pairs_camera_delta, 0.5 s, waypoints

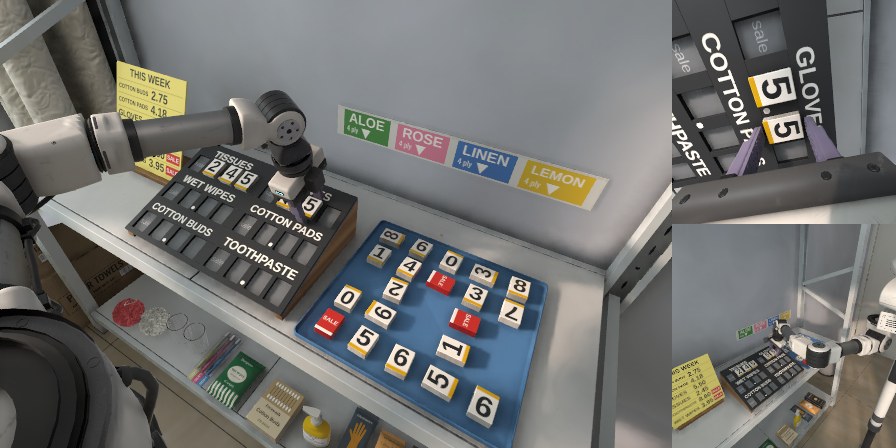R -52 -37 753, 15 55 82, 50 -76 42, 54. Base. Camera 567, 2 -75 -66

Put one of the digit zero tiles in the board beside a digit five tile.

position x=+31 y=-9 z=-34 rotation rx=-0.4 ry=+0.5 rz=+0.0 | base forward=-1 left=+1 turn_left=+0.0
